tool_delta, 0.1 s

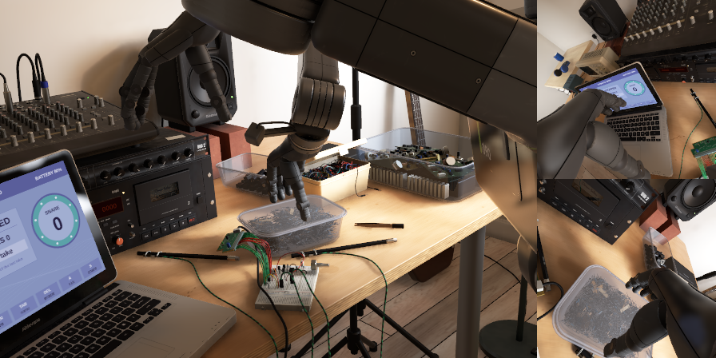R 12 367 920, 6 100 4, -46 -1 89, 91, tips 15 -6 124, 21 100 126, 4 100 125, -13 100 121, -27 97 106. L -128 156 729, 0 100 0, 100 0 -7, 96, tips 15 12 123, 21 -106 124, 4 -106 125, -13 -107 122, -28 -104 102. Camera 442, -2 33 94, 100 7 0

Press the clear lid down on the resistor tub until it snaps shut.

R500500505500500500499t500499500i500500500m500500500r500500500l499503498 L500500500500500500500
